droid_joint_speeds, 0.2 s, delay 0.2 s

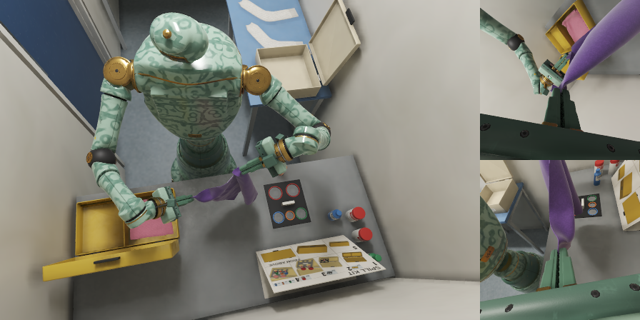R joints 70 16 -49 77 142 -114 -19, 469 9 319, -37 68 -63, 90 42 -7, 2. L joints 57 54 -12 120 141 -100 -129, 410 195 481, 26 -81 -52, 70 53 -47, 2. Torso joints 382. Base. Camera 704 124 1304, -37 6 -93, 0 100 7

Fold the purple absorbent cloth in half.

[0.38, -0.07, -0.24, -0.09, -0.08, -0.16, 0.36, 1.00, -0.86, 0.20, 0.55, 0.29, -0.69, 0.51, 0.81, 1.00, 0.001, 0.000, 0.000, 0.00]
